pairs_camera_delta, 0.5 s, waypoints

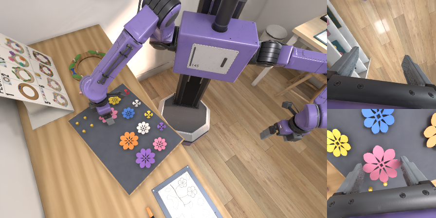R -256 25 742, -6 48 88, 46 79 -40, 79. L 487 122 708, -5 47 88, 100 8 2, 94. Base. Camera 739, 6 -48 -88

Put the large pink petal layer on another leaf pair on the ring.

R: position x=-80 y=-99 z=+49 rotation rx=+0.8 ry=-5.6 rz=-10.8 grip=-3 | L: position x=+0 y=-1 z=+1 rotation rx=+0.2 ry=+0.1 rz=+0.1 | base forward=+0 left=+0 turn_left=+0.0
